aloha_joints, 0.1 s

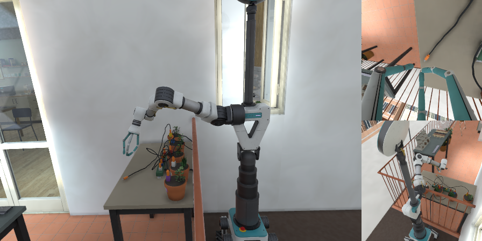R joints 136 48 79 111 96 73 -46, 34 -817 164, 33 -31 -89, 54 84 -9, 18, tips 0 -33 199, 6 3 199, -6 3 200. Torso joints 336. Base. Camera 1339 -369 746, -96 -6 -27, -4 100 -6
[2.373, 0.831, 1.376, 1.941, 1.669, 1.273, -0.795, 0.10, 0.000, -0.033, 0.199, 0.006, 0.003, 0.199, -0.006, 0.003, 0.200, 0.336, 0.000, 0.000, 0.000]

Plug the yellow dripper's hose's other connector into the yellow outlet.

[2.405, 0.918, 1.530, 1.897, 1.746, 1.218, -0.843, 0.10, 0.000, -0.033, 0.199, 0.006, 0.003, 0.199, -0.006, 0.003, 0.199, 0.336, 0.000, 0.000, 0.000]
